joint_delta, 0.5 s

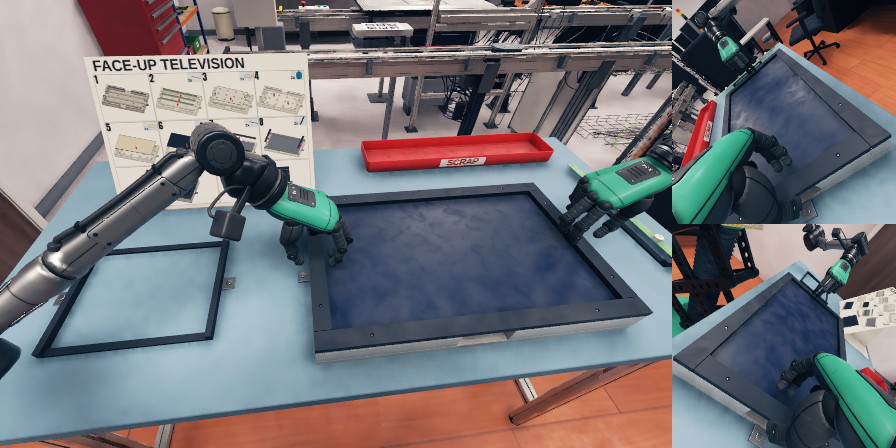R joints 53 72 -40 66 112 -100 -99, 434 -486 63, -1 0 -100, -1 100 0, 38, tips 15 21 124, 24 73 125, 6 73 125, -10 40 66, -22 39 60. L joints 57 30 -53 106 78 -79 -28, 425 -13 65, -1 0 -100, -2 100 0, 38, tips 15 -21 124, 24 -73 125, 6 -73 125, -10 -40 66, -21 -39 60. Torso joints 258. Base. Head -6 40. Camera 132 -9 444, 69 -8 -72, -10 -99 1

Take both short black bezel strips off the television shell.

R489498499495500510489501t500500500i500500500m500499500r500500499l500499500 L493500496495494508493501t500500500i500500500m500501500r500500500l500500500 B500500500 E500499
